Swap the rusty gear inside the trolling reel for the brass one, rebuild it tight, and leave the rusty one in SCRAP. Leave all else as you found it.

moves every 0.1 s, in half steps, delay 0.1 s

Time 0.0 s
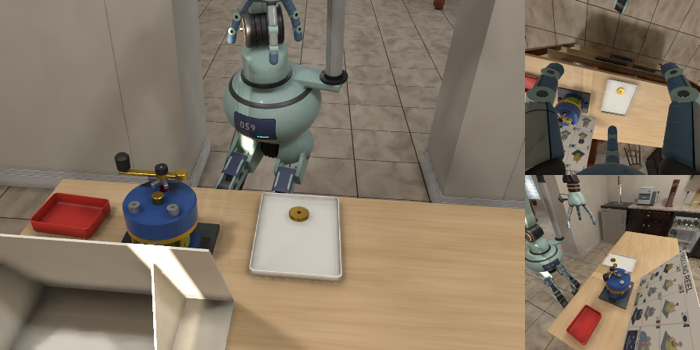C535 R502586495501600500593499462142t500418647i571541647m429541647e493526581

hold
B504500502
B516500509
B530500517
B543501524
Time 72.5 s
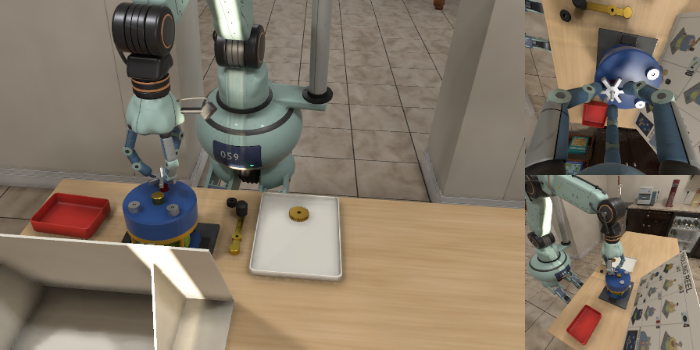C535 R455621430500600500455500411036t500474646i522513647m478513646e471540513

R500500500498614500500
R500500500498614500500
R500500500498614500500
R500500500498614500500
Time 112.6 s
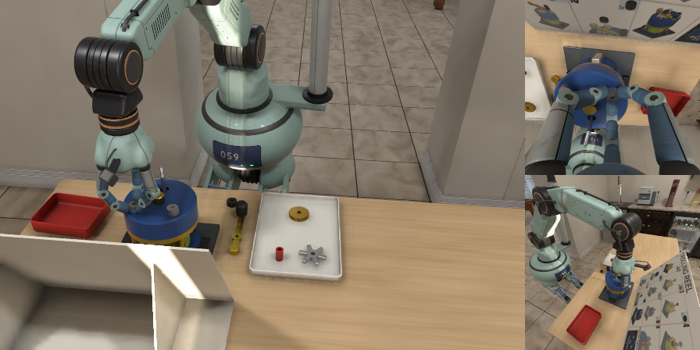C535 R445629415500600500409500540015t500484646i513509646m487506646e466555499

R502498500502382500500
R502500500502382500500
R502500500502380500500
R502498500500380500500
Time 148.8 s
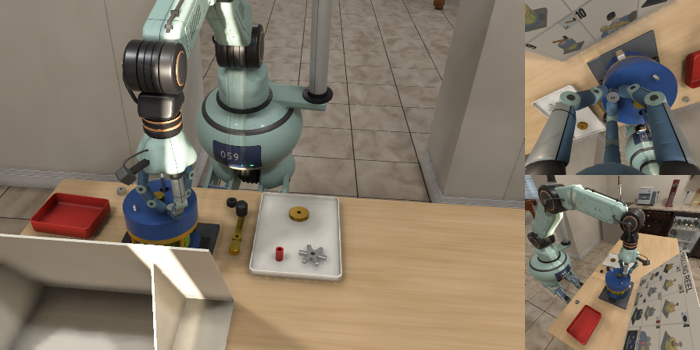C535 R462629413500600500443500582018t500484648i514510647m485508647e473554498

R500500502502384500500t500510494i488491492m515492491
R500500500502382500500t500511494i488491492
R500498500502380500500m513494493
R500498500500380500500i489491493m514494493
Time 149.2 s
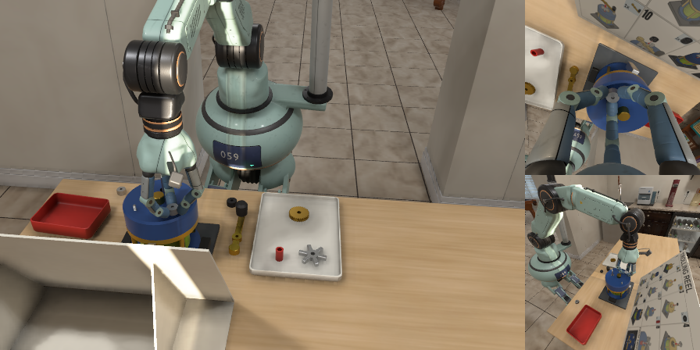C535 R462629413500600500400500507015t500485646i513509646m486507646e473553499

R500498500500382500500
R500498500502382500500i489490493
R500498498502384500500
R500498498502382500500
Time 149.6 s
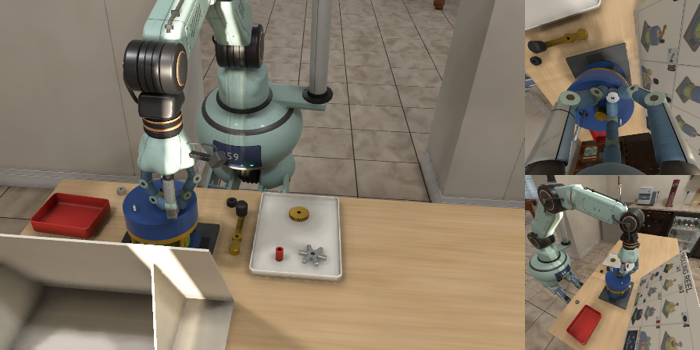C535 R462629413500600500431500427015t500485646i513509646m486507646e473553499

R502498500500380500500
R502498500500382500500
R502498500502382500500
R502498500502380500500
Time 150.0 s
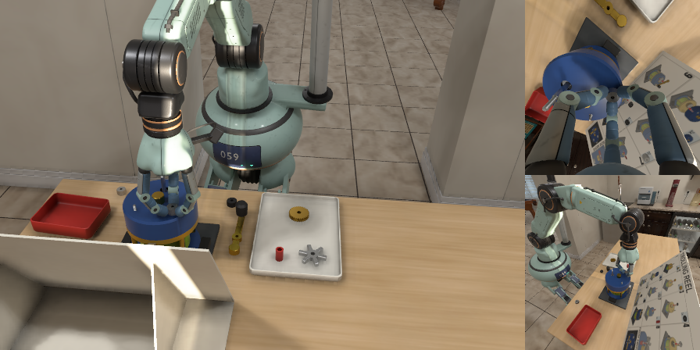C535 R462629413500600500515500401015t500485646i513509646m486507646e473553499

R502498500502382500500
R502498500502382500500
R502498500500382500500
R500498500500384500500
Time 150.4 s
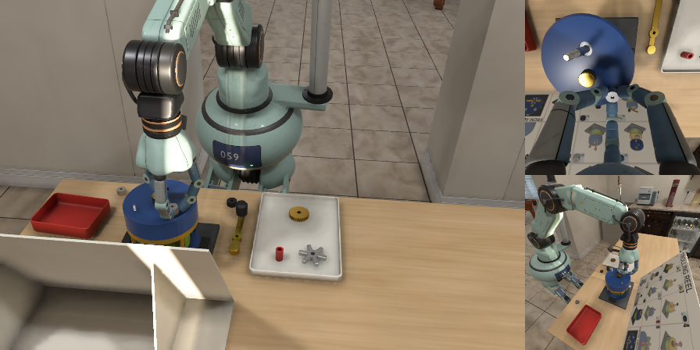C535 R462629413500600500587500450015t500484646i514508646m487507646e472554498

R500498502502382500500i489490494m513495494
R500498502502380500500
R500498500500382500500
R500500500500384500500
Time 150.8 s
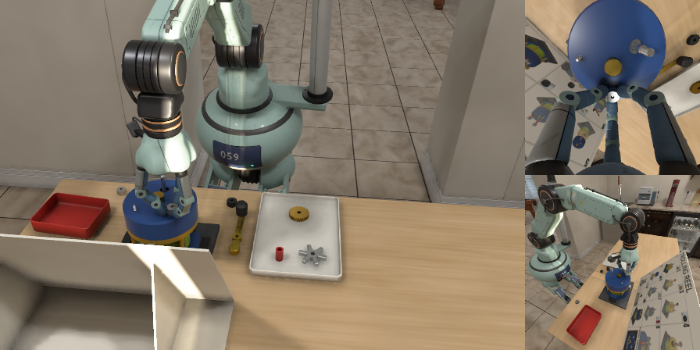C535 R462629413500600500593500537015t500484646i514508646m487507646e472554499

R500500502500384500500
R500500500500390500500
R500500500500430502500
hold
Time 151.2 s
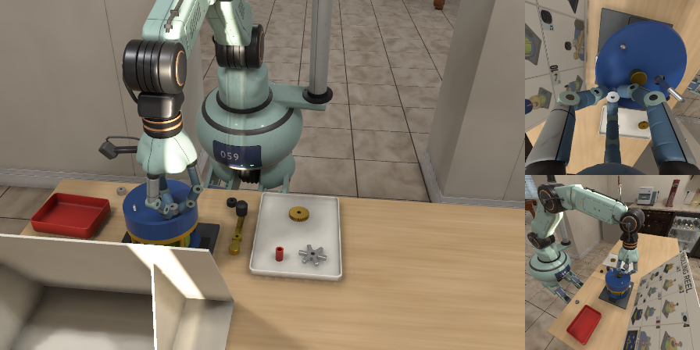C535 R462629413500600500543500590015t500484646i514508646m487507646e472553499

R500500500500496500500t500510496i490491494m510495495
Rt500508496i492492495m508497496
hold
R500498500500504500500t500506497i494494496m506497497
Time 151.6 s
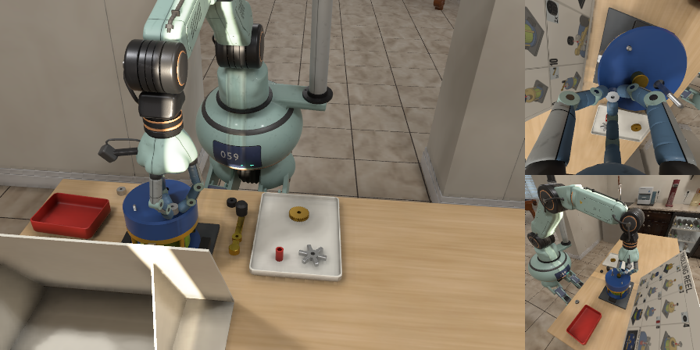C535 R462629413500600500533500594015t500484646i514508646m487507646e473553499

R500496500500518500500t500502499i498498499m502499499
R498494500500536500500t500499500i501501500m499500500
R498492500500560500500t500497500i502502500m497501500
R500490500498580500500t500496500i503502500m497501500
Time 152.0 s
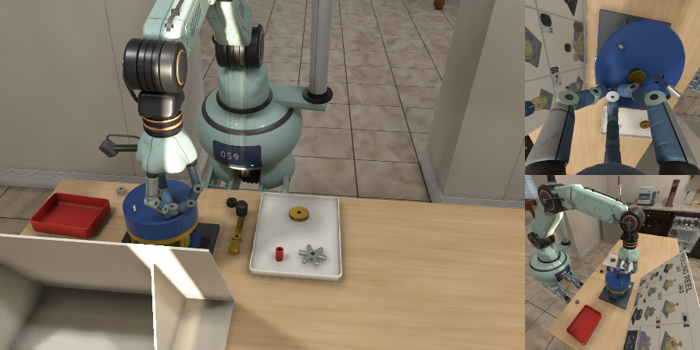C535 R462628413500600500551500586019t500483647i516508647m486509647e473553499

R500494500498598500500t500497500
R500498500500610500500i501501500m498501500
R500500500500618500500
R500502500498620500500
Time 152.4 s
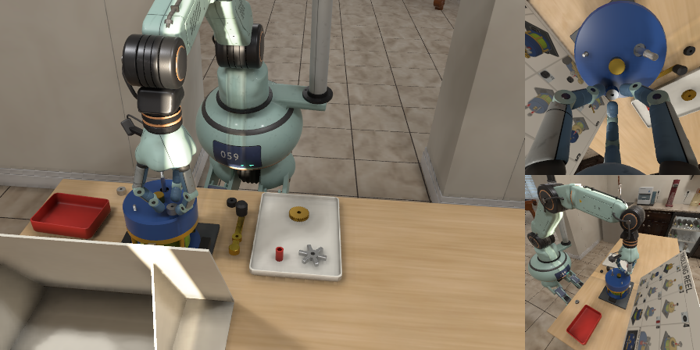C535 R462627413500600500596500527024t500479647i518510647m483510647e473553499

R500500500498618500500
R500500500498618500500
R500500500500616500500
R500500500500618498500
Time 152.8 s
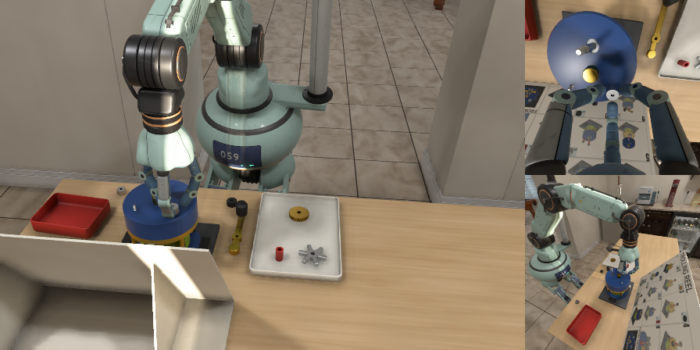C535 R462627413499600500581500441025t500479647i518510647m482510647e473553499

R500500500498618500500
R500500500498618500500
R500500500498618500500
R500500500498618500500
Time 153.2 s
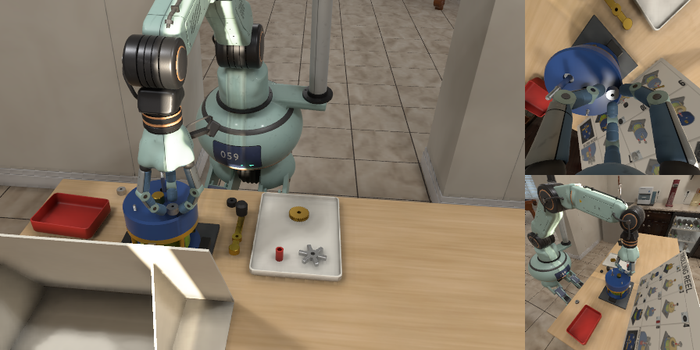C535 R462627413500600500505500400025t500479647i518510647m482510647e473553499

R500500500498618500500
R500500500500618498500
R500500500500616498500
R500500500498618500500
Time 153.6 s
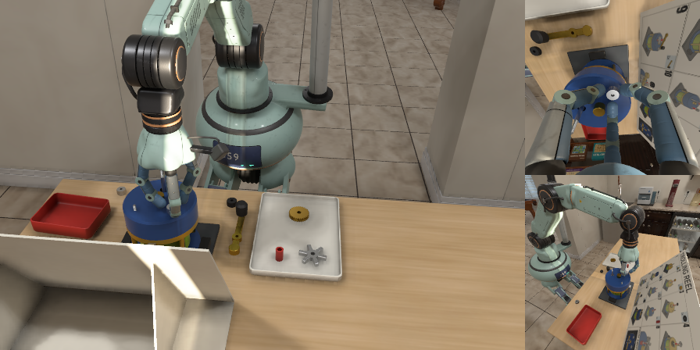C535 R462627414500600500433500426025t500479647i518510647m482510647e473553499

R500500500498620502500
R500500500498618500500
R500500500498618500500
R500500500500616500500
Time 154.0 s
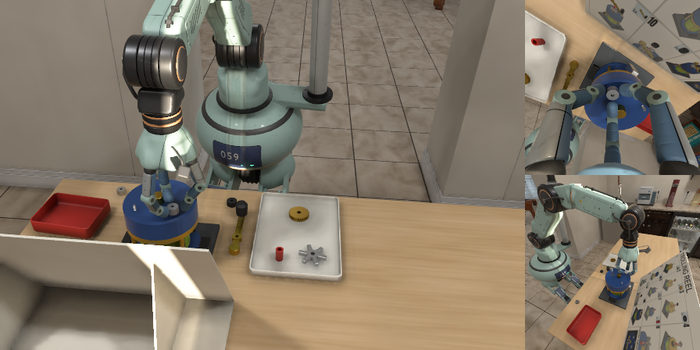C535 R462627413500600500400500507025t500479647i518510647m482510647e473553499

R500500500500618500500
R500502500498620500500
R500504500498618500500
R500506500498612500500
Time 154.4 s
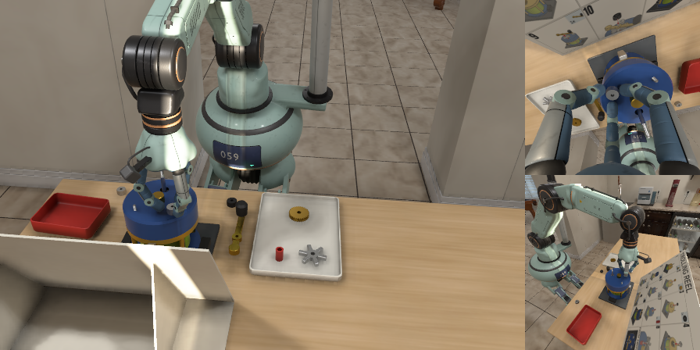C535 R462627414500600500452500588025t500479647i518510647m482510647e473553499

R500506500500570500500
R500502500
hold
hold
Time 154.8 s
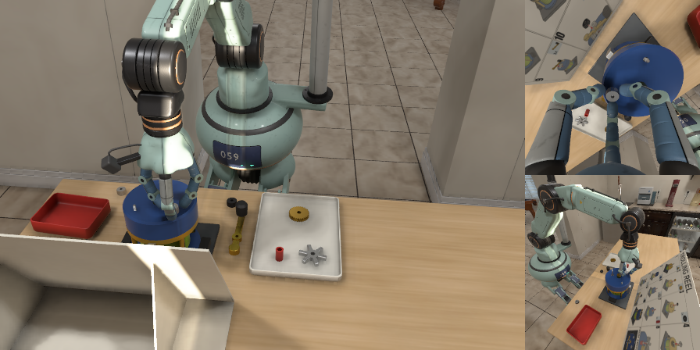C535 R462628413500600500492500600025t500479647i518510647m482510647e472554499

R500502500500482500500t500505500i496498500m505497500
R500504500500462500500
R500502500500440500500t500505500i496498500
R500500500500420500500t500501500i495497500m501500500
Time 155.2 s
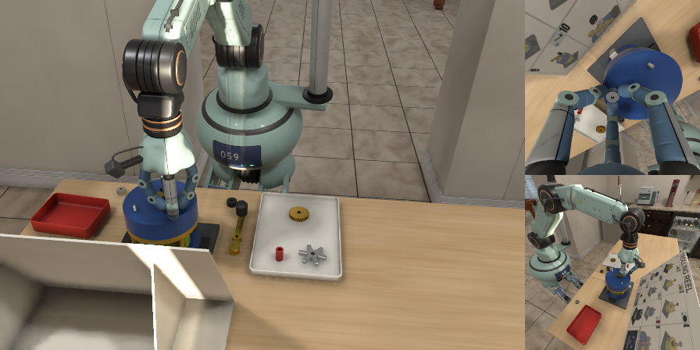C535 R462629413500600500478500598019t500482647i516509647m485508647e472554499

R500500500500400500500t500503498i496497498m505498497
R500500500500390500500t500507496i491494494m511495494
R500500500502384500500t500511494i487491491m516492491
R500498500502382500500t500511495
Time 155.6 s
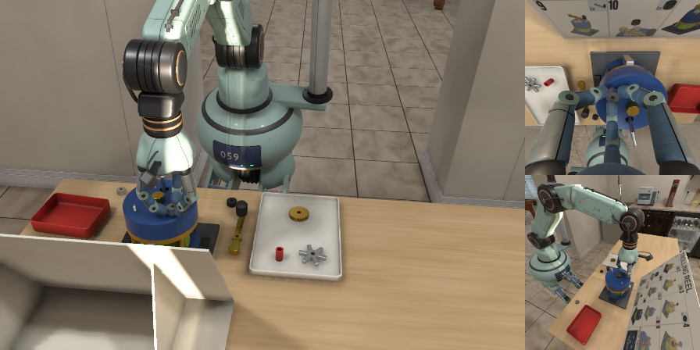C535 R462629413500600500413500550016t500484646i514509646m486507647e473553499

R500498500500382500500
R500498500500382500500t500510496i488492493
R500498500502384500500m516493492
R500498500502384500500
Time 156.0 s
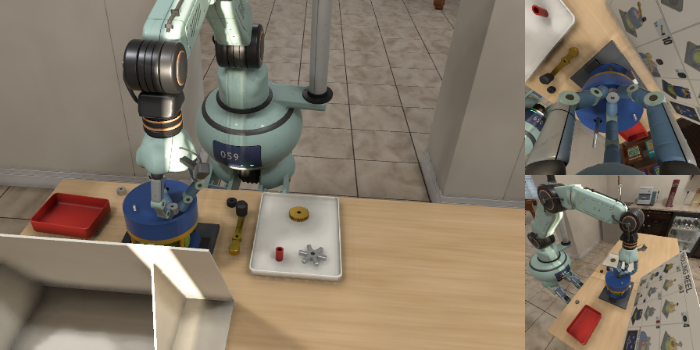C535 R462629413500600500407500463015t500485646i513508646m486507646e473553499

R500498500500382500500
R500498500500380500500
R500498500502382500500
R500498500502382500500
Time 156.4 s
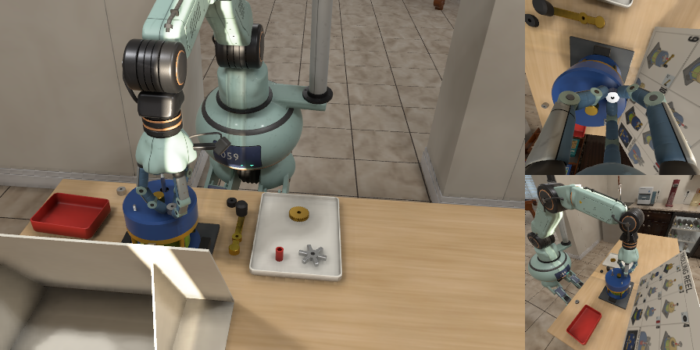C535 R462629413500600500470500404015t500485646i513508646m486507647e472553499

R502498500500382500500
R502498500500382500500
R500498500502382502500m516494492
R500498500502382502500
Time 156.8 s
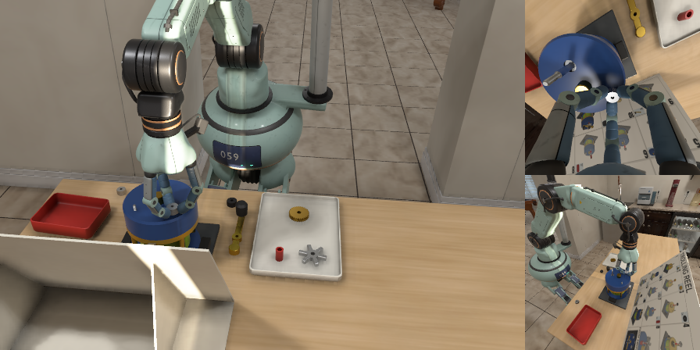C535 R462629413500600500556500417015t500484646i514508646m486507647e472553499

R502498500502382500500
R500498500500382500500
R500498500500382500500
R500498500502382500500
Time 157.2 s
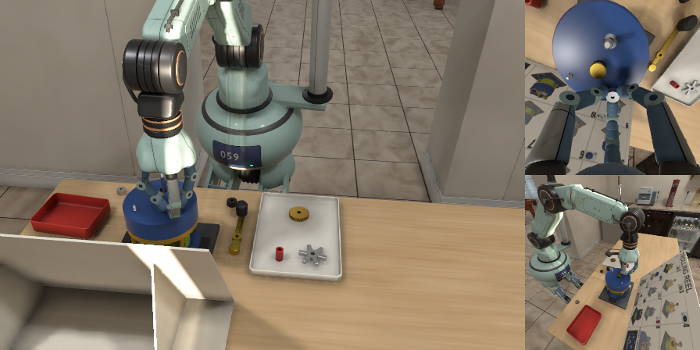C535 R462629413500600500600500492015t500485646i514508646m487507646e473553499

R500500500502382500500
R500498502500382500500
R500498502500380500500
R500500500502390500500
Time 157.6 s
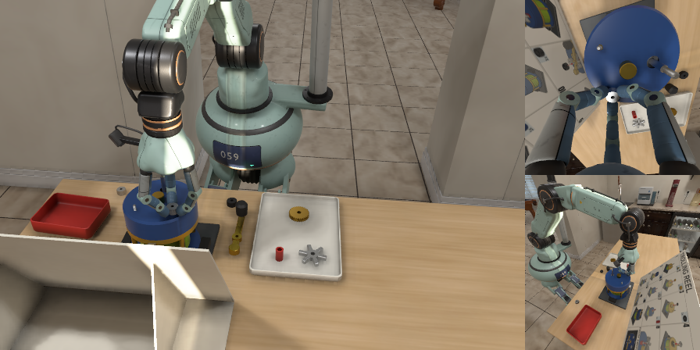C535 R462629413500600500569500573015t500485646i514508646m487508646e473553499

R500498500502432500500
R500498500500476500500
Rt500508496i488494494m513495493
Rt500506497i490495495m511496495
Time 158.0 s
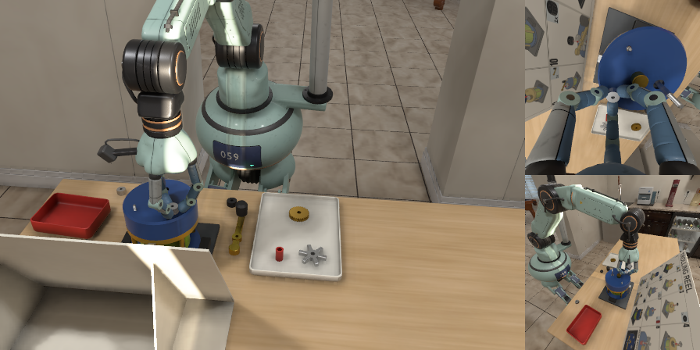C535 R462629413500600500533500595015t500485646i514508646m487508646e472554499

R500498500500504500500t500505498i493496497m508497497
R500496500500518500500t500502499i497498499m503499499
R500494500500536500500t500499500i501500500m499500500
R500492502500560500500t500497500i502502500m497501500
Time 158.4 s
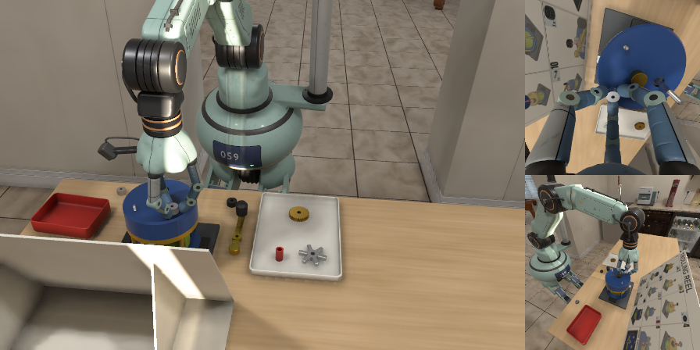C535 R462628413500600500542500591017t500484647i515508647m486509647e472554499

R500490502498580500500t500496500i502502499m496501499
R500494500498598500500i502502499
R500498500500612500500i501501500m498501500
R500502500500616500500t500499500
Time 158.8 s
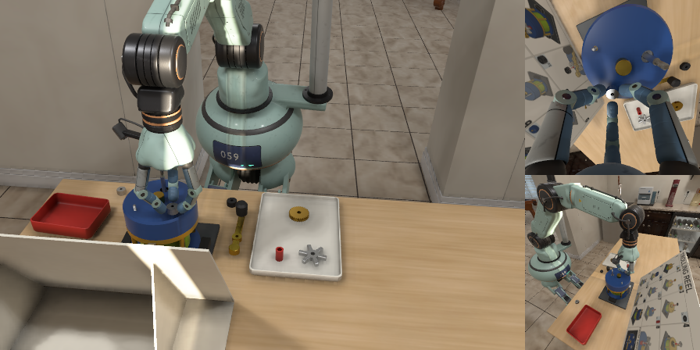C535 R462627413500600499588500547024t500480647i518510646m483510646e473553499

R500502500500618500500
R500500500498618500500
R500500500498618500500
R500500500500620500500
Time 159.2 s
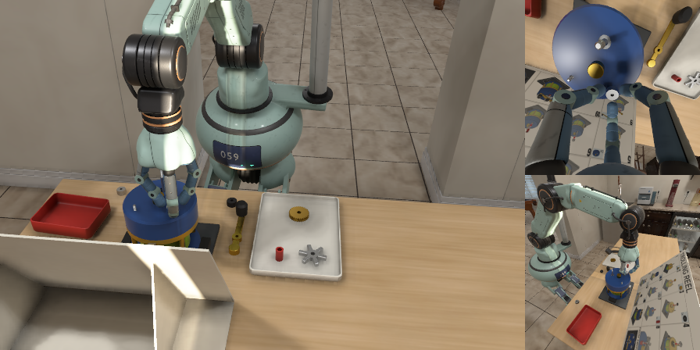C535 R462627413500600499592500461025t500479647i518510647m482510647e473553499

R500500500500618500500
R500500498498618500500
R500500500498620500500
R500500500498618498500
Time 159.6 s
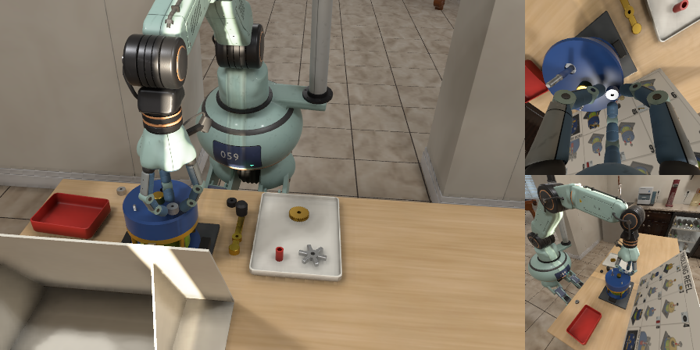C535 R462627413499600500527500404025t500479647i518510647m482510647e473553499

R500500500498618498500
R500500500500618500500
R500500500500618500500
R500500500498620500500
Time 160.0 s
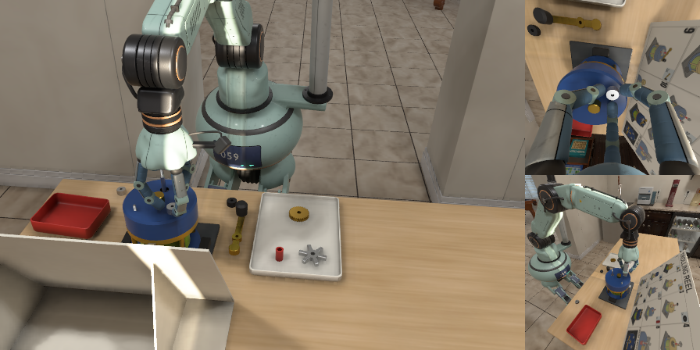C535 R462627413500600500442500419025t500479647i518510647m482510647e473553499

R500500500498618500500
R500500500498616500500
R500500500498616500500
R500500500498618500500
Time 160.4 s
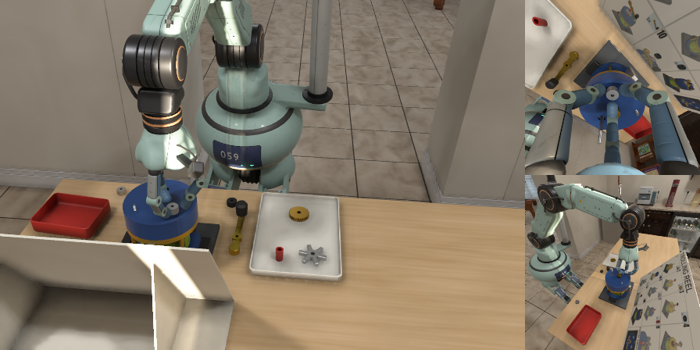C535 R462627413500600500400500495025t500479647i518510647m482510647e473553499

R500502500498620500500
R500504500498618500500
R500506500498610498500
R500504500500568498500
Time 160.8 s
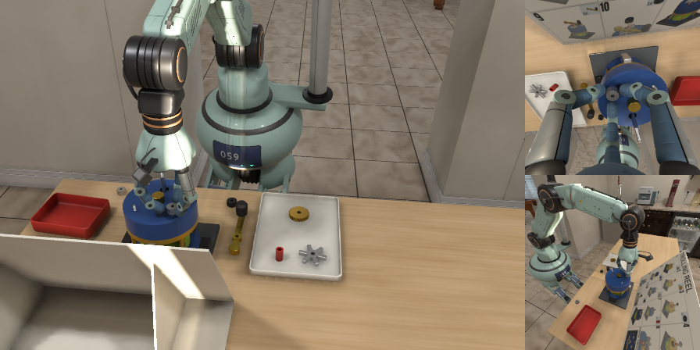C535 R462628413500600500433500574025t500479647i518510647m482510647e473553499

R500502500500524500500
hold
hold
R500502502500494500500t500505500i495497500m505498500
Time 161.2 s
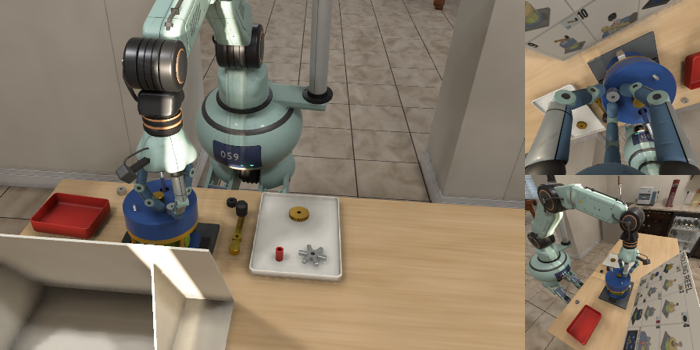C535 R462628413500600500449500586025t500479647i518510647m482510647e473553499

R500504500502486500500
R500502500502474500500t500505500m505497500
R500500500500462500500t500501500i500500499m505497500
R500500500500446500500t500504498i494496497m505497497
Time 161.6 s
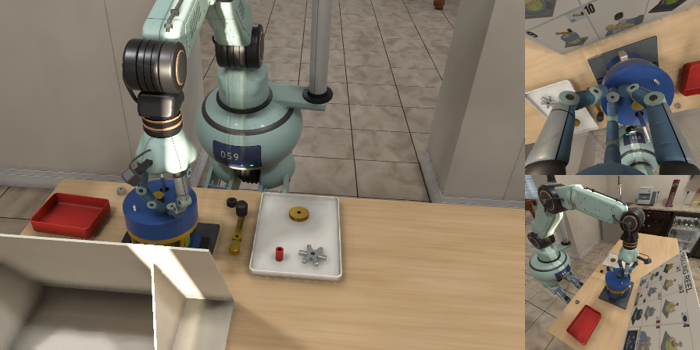C535 R462628413500600500437500578018t500483647i515509647m485508647e473554499

R500500500500430500500t500507496i490493494m510496494
R500500500500410500500t500508496i489492494m510496494
R500500500502392500500i489492494m511496494
R500500500502382500500
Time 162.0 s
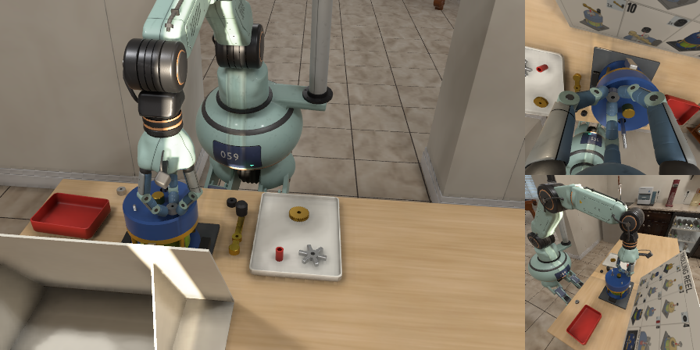C535 R462628414500600500405500530016t500485646i514509646m486507646e473553499

R500500500502382500500t500508497i488491494m513496494
R500498500500382500500t500509496i487490493m514495493
R500500500500380500500i487490492m515495492
R500500500502380500500t500510495
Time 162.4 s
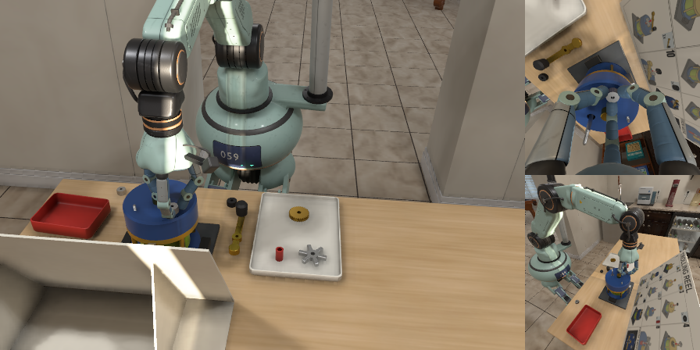C535 R462628414500600500417500444015t500485646i514509647m486507646e473553499

R500498498502382500500i487490492
R500500500502382500500m515496492
R502500500502382500500
R502498500502380500500
